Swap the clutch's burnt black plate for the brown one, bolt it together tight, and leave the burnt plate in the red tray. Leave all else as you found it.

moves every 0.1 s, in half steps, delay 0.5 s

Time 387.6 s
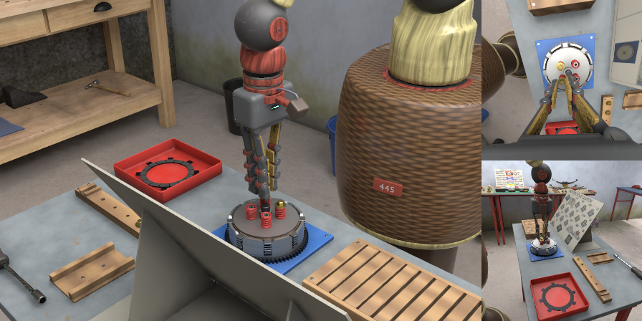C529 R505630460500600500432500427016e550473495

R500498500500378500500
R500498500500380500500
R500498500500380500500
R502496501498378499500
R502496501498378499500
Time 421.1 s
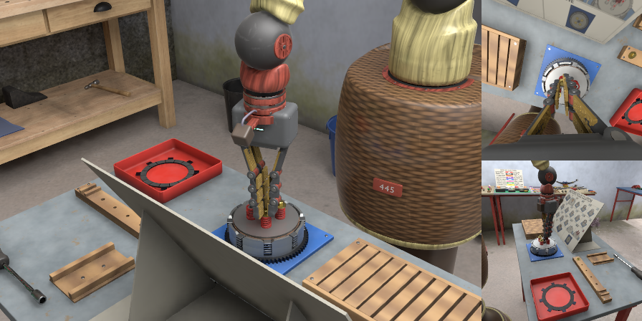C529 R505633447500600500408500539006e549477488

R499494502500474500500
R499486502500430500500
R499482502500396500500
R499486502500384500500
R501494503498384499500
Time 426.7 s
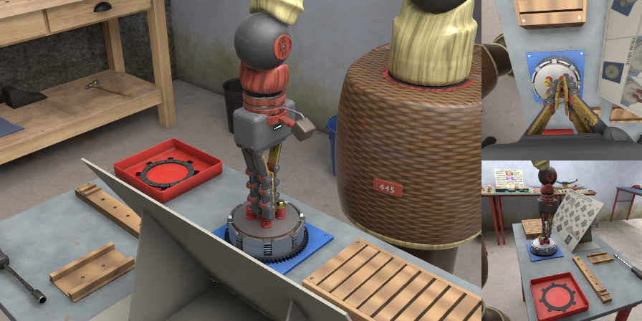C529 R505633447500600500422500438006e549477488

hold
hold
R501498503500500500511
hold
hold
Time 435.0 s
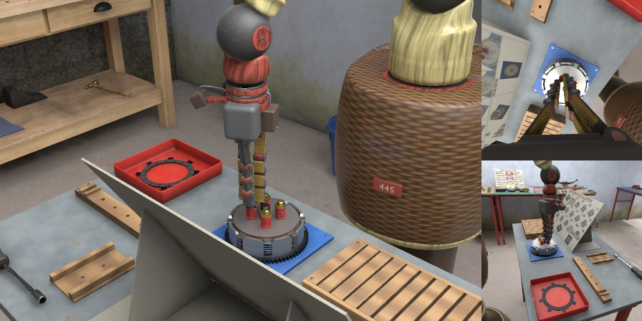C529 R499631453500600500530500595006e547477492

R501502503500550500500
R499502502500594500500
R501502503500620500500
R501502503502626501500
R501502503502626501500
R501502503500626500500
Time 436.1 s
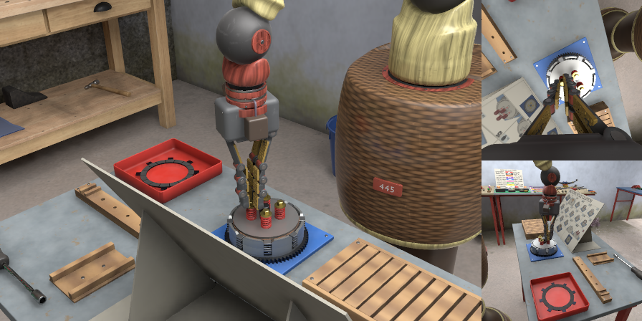C529 R498632453500600500596500526006e546478491

R503502503500626500500
R503502503502626501500
R504502501502626501500
R504502501500626500500
R504502501499626502500
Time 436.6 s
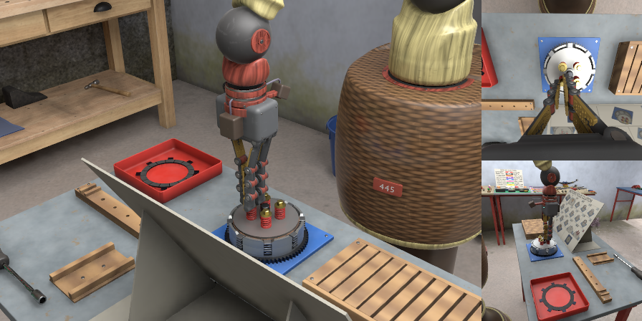C529 R498632453500600500566500425006e546478491

R504502501500626500500
R502502501500626500500
R502502501500626500500
R502502501500618500500
R502502501500576500500
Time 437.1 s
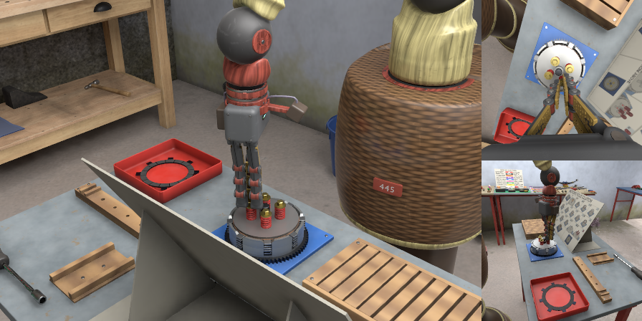C529 R499632453500600500462500408006e546477491

R502502501500530500500
hold
hold
R501502503500500500510
hold
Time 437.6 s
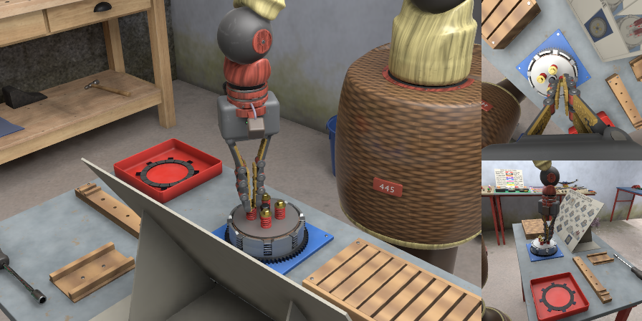C529 R499633453500600500400500492006e546477491

hold
hold
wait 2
R503500503500494500500
R501490503500454500500
R501482503500410500500
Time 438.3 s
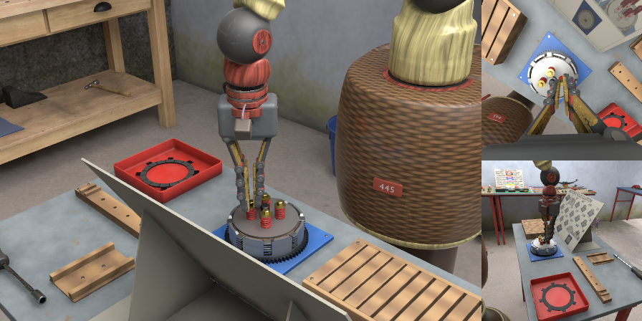C529 R499633453500600500400500505007e546478491

R499482502498388499500
R501490503498384499500
R501496503500384500500
R501498503500384500500
R499496502500384500500
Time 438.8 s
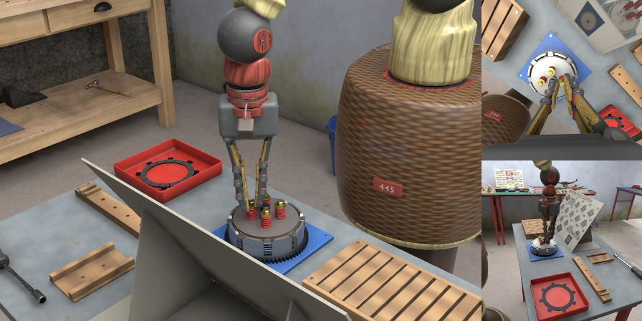C529 R499632453500600500400500493016e546477491

R499496502498382499500
R501496503498382499500
R501498503500384500500
R502498501500384500500
R500496500500384500500
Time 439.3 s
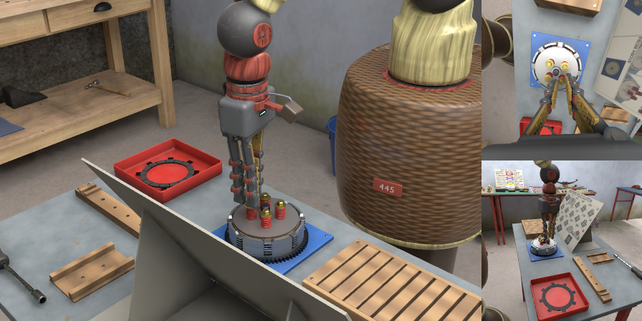C529 R499630453500600500454500411016e547476492

R500496500500384500500
R500496500498382499500
R502498501498382499500
R501498503500384500500
R501498503500384500500
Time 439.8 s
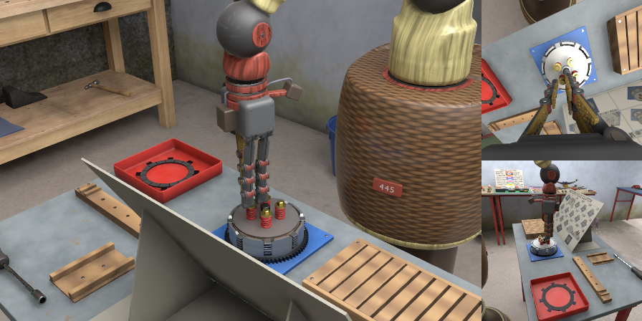C529 R499630453500600500554500416016e547476492

R502498501500384500500
R502506501498384499500
R502514501498390499500
R502510501500430500500
R502502501499472502500
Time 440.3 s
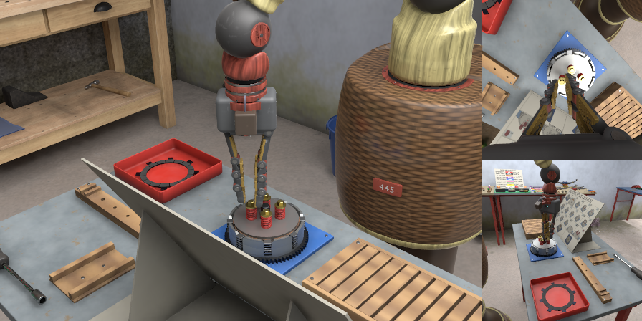C529 R498630453500600500600500505016e547476492

hold
hold
R501500503500502500484
hold
hold
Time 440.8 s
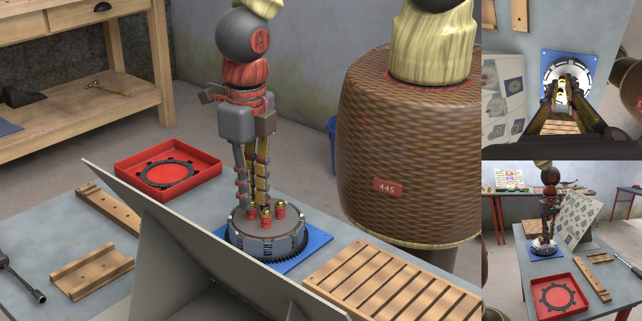C529 R498632453501600500557500583016e546478491

hold
hold
R502498501500500500500
R501498503
R501498503
R501498503500508500500
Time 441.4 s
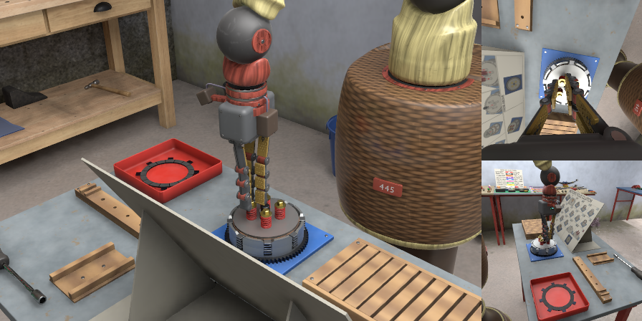C529 R498632453500600500555500584016e546477491

R501498503500550500500
R499498502500594500500
R499498502500618500500
R501498503500622500500
R501498503500624500500
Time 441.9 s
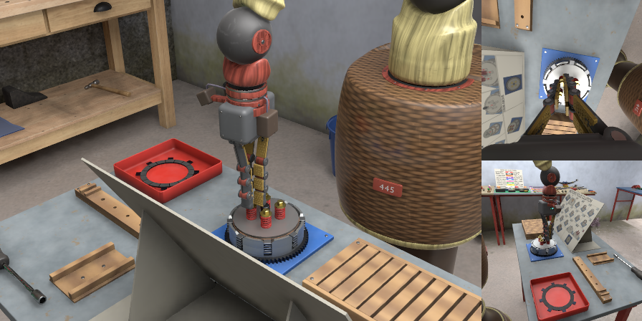C529 R498632453500600500555500584007e546477491

R501498503500624500500
R501498503500624500500
R501498503500624500500
R501498503500624500500
R501498503502624501500
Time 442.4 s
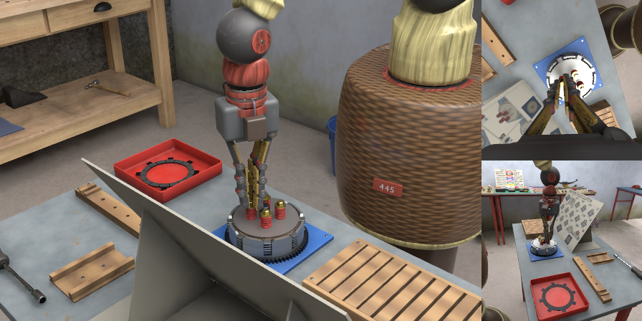C529 R498633453500600500598500522006e546478491

R501498503502624501500
R504498501500624500500
R504498501500624500500
R502498501500624500500
R502498501500624500500
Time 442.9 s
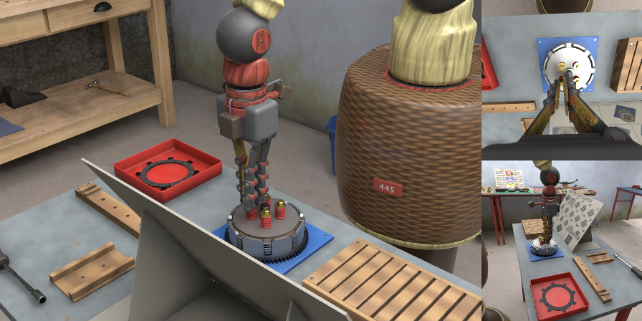C529 R498633453500600500563500422006e546477491

R502498501500624500500
R502498501502622501500
R502498501502622501500
R502498501502624501500
R502498501500616500500
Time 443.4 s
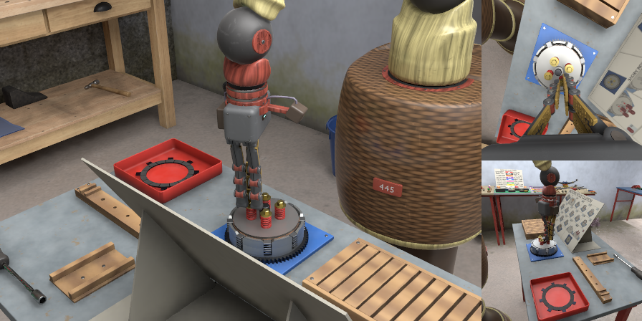C529 R499633453500600500458500409006e546477491

R502498501500574500500
R502498501500530500500
hold
hold
R501498503500500500510
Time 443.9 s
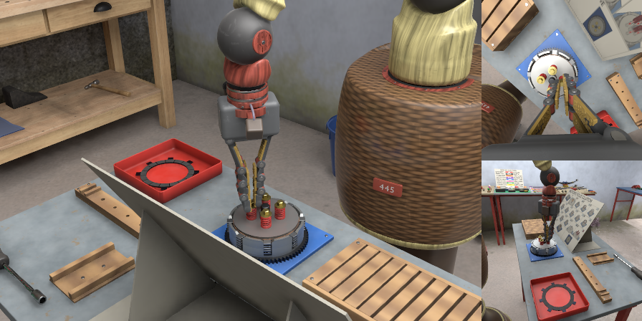C529 R499633453500600500400500497006e546477491

hold
hold
hold
hold
hold
R500498500500492500500
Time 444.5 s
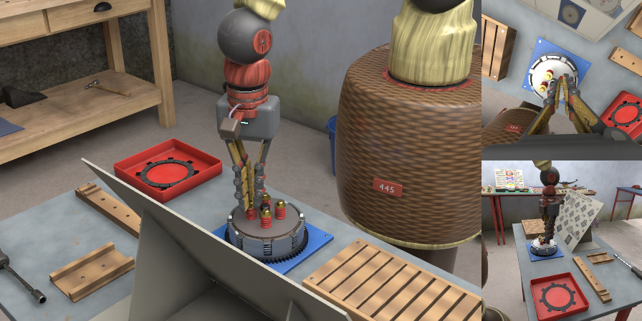C529 R499633453500600500405500530006e546477491

R499490502500450500500
R499482502500406500500
R501484503500384500500
R501490503498380499500
R501496503498378499500
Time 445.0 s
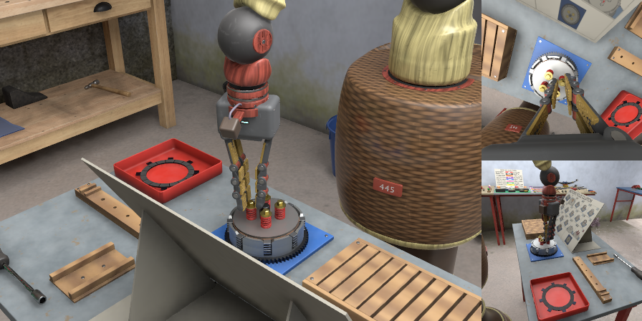C529 R499632453500600500405500530016e546477491

R499496502498378499500
R501498503500378500500
R499498502500378500500
R501498503500378500500
R502496501500378500500
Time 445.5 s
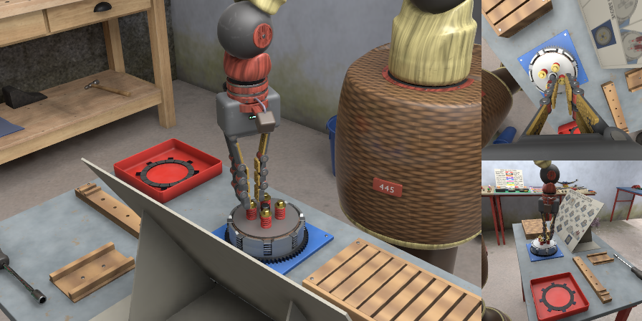C529 R499630453500600500410500456016e547476492

R502496501498378499500
R500496500498380499500
R499498502500380500500
R499498502500378500500
R502498501500378500500
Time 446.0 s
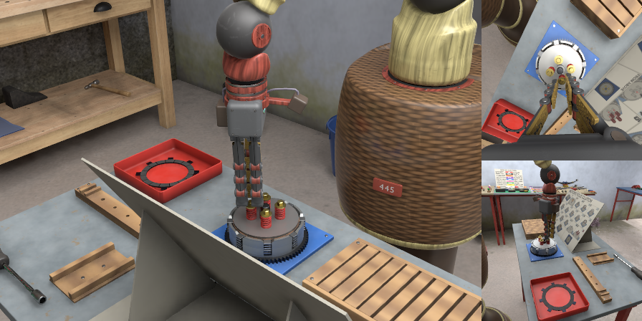C529 R499630453500600500498500400016e547476492

R502496501498378499500
R502496501498378499500
R502496501500378500500
R502498501500378500500
R502498501500378500500
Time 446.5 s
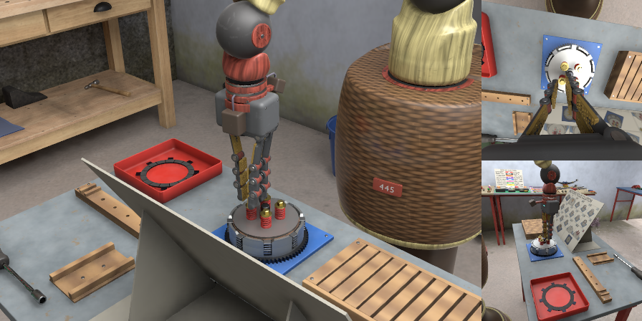C529 R498630453500600500588500452016e547476492

R502498501498380499500
R502496501498380499500
R501496503498378499500
R501498503499386502500
R501506503499426502500
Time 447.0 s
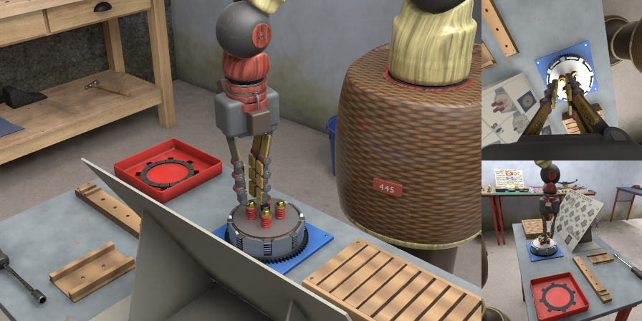C529 R499630453500600500583500556016e547476492

R504514501
R502510501
hold
Re485500489
hold
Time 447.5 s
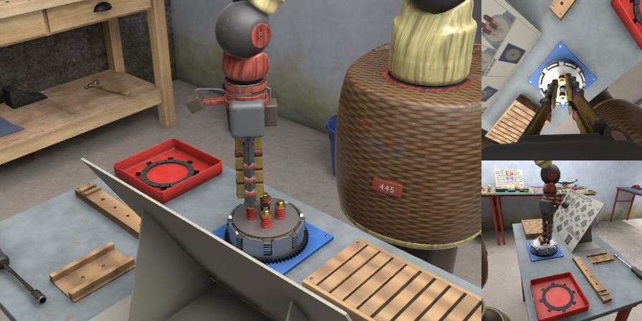C529 R498630453500600500491500600016e547476492

hold
R501500503500500500492
R501500503500500500492
R502498501500500500492
hold
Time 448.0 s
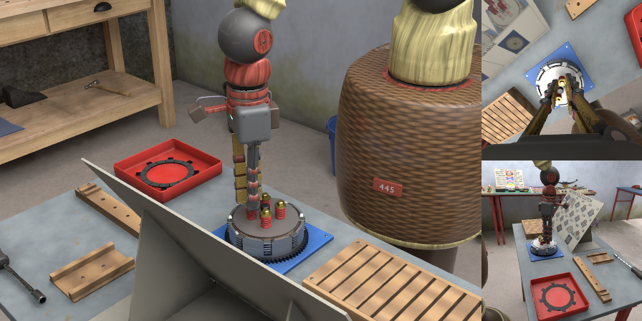C529 R499632453500600500478500598016e546477491

hold
R501500503500500500487
R501498503
hold
hold
hold
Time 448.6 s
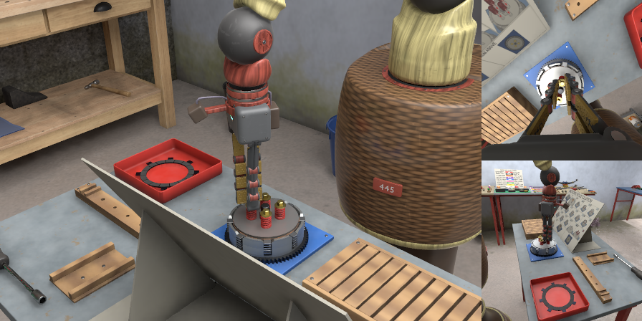C529 R499633453500600500478500598010e546477491

R501498503500508500500
R499498502500548500500
R499498502500592500500
R499498502500616500500
R499498502500622500500
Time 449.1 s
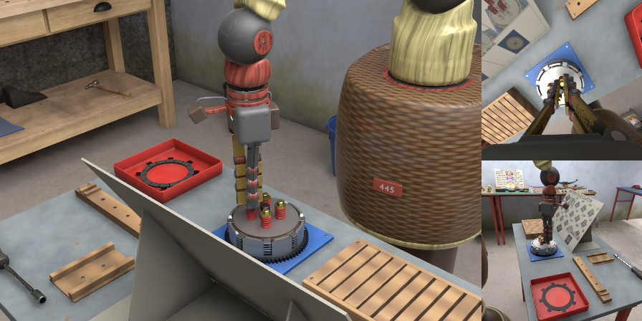C529 R499633453500600500478500598007e546477491

R499498502500622500500
R499498502500622500500
R499498502502622501500
R501498503502622501500
R501498503500620500500
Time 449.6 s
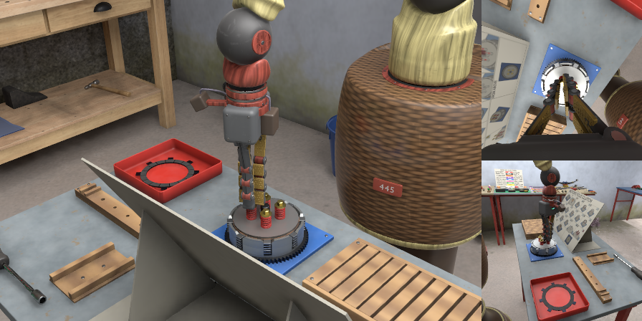C529 R498633453500600500542500591006e545477491

R501498503500620500500
R501498503500622500500
R501498503502622501500
R501498503502622501500
R503498503500622500500
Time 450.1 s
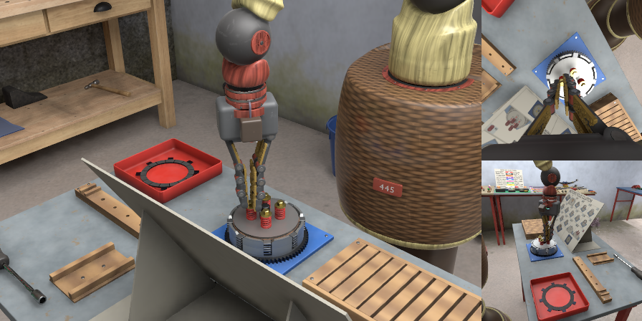C529 R498633453500600500600500505006e545477491

R503498503500622500500
R504498501500622500500
R502498501502622501500
R502498501502620501500
R502498501500620500500
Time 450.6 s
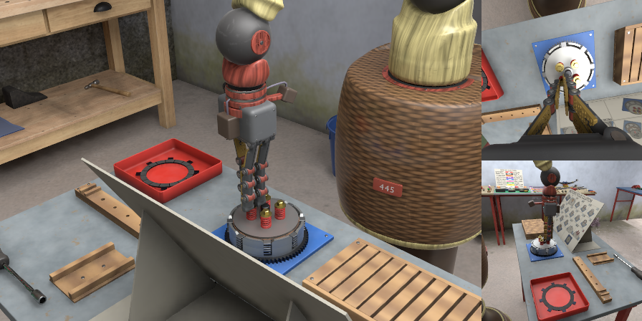C529 R498633453500600500551500414006e545477491

R502498501500622500500
R502498501500622500500
R502498501502622501500
R502498501502622501500
R502498501502614501500
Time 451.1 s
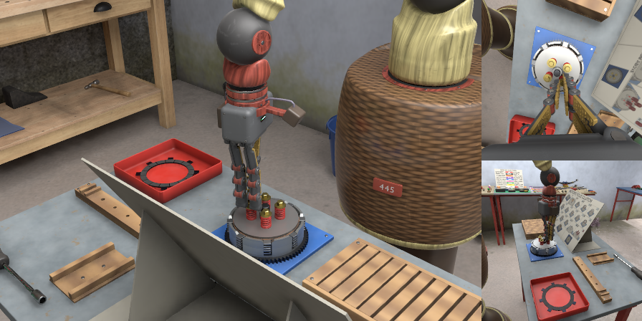C529 R499633453500600500447500415006e545477491

R502498501500572500500
R502498501500528500500
hold
hold
R501498503500500500510
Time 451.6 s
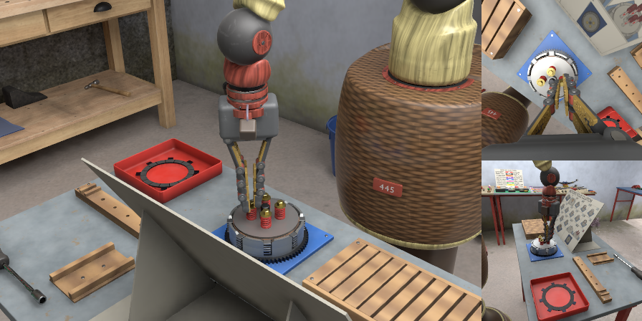C529 R499633453500600500400500508006e545477491

hold
hold
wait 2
R502498501
R502498501500492500500
R499490502500452500500
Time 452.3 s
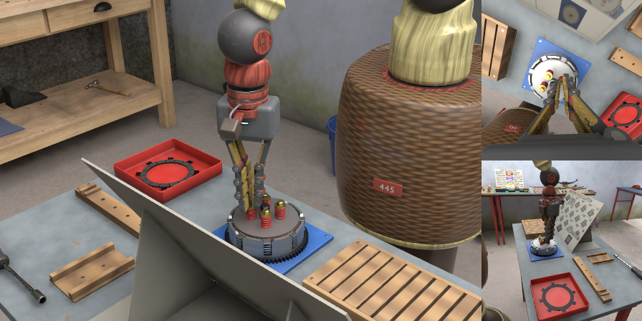C529 R499633453500600500404500529006e545477491

R499482502500408500500
R499484502500384500500
R501490503498378499500
R501496503498378499500
R499498502498378499500
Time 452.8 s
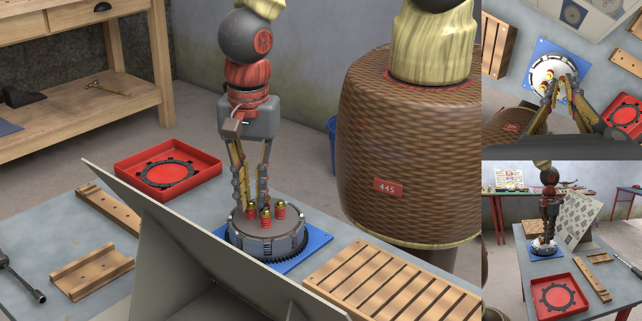C529 R499633453500600500403500524016e546477491

R501498503500378500500
R501498503500378500500
R501496503500378500500
R499496502500378500500
R500496500498380499500
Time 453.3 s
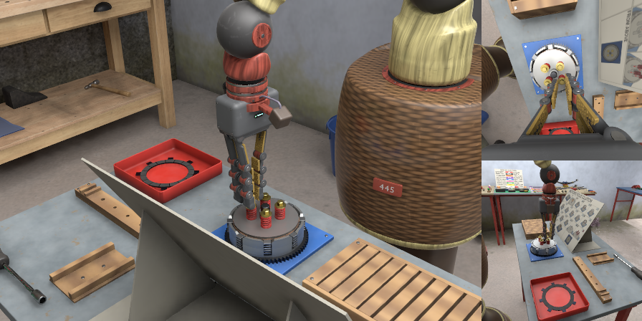C529 R499630453500600500430500429016e547476492

R500498500498380499500
R502498501500378500500
R501498503500378500500
R502496501500378500500
R500496500498378499500
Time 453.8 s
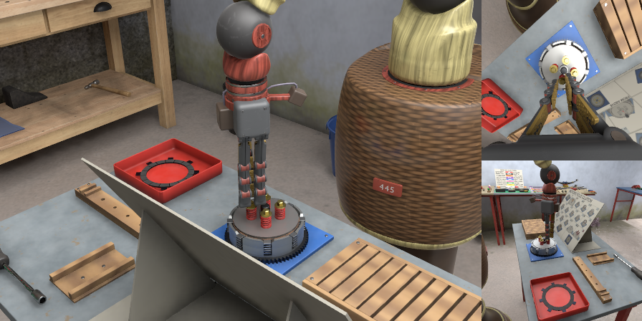C529 R498630453500600500531500405016e547476492

R500496500498378499500
R502498501500378500500
R502498501500378500500
R502498501498378499500
R502496501498380499500
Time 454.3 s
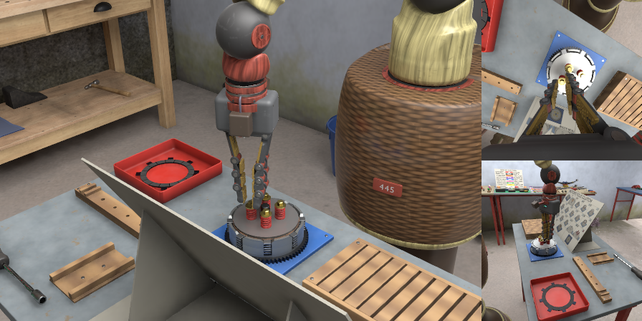C529 R498631453500600500599500484016e546476492

R501496503497380501500
R501496503499378502500
R504498501500386500500
R504506501500426500500
R502512501
